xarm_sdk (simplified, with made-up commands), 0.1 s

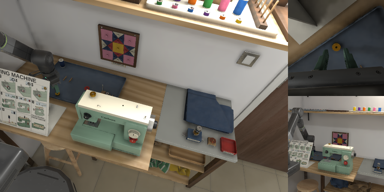R 546 -29 62, 0 0 -100, 50 87 0, 37. Base. Camera -25 -602 892, 64 6 -77, 23 -96 12
arm.set_servo_cartesian([546.3, -29.3, 62.5, 179.9, 0.1, 150.1])
arm.set_gripper_position(284)
base.move(0.0, 0.0, 0.0)

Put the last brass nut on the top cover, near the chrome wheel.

arm.set_servo_cartesian([547.1, -29.2, 59.9, 180.0, 0.1, 150.1])
